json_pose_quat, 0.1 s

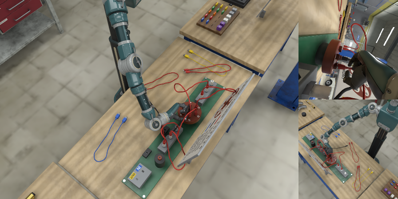R 580 -344 926, 86 38 -34, -33 93 19, 5, tips 17 32 107, 18 61 108, 6 43 74, -10 40 66, -21 39 60. Base. Camera 782 -1017 2181, -30 44 -85, 87 49 -5
{"arm": {"position": [0.580, -0.344, 0.926], "rotation": [0.548, -0.086, 0.814, 0.173], "gripper": 0.005, "thumb": [0.017, 0.032, 0.107], "index": [0.018, 0.061, 0.108], "middle": [0.006, 0.043, 0.074], "ring": [-0.010, 0.040, 0.066], "little": [-0.021, 0.039, 0.060]}, "base": [0.000, 0.000, 0.000]}

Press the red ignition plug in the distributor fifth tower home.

{"arm": {"position": [0.588, -0.338, 0.924], "little": [-0.021, 0.039, 0.059]}}
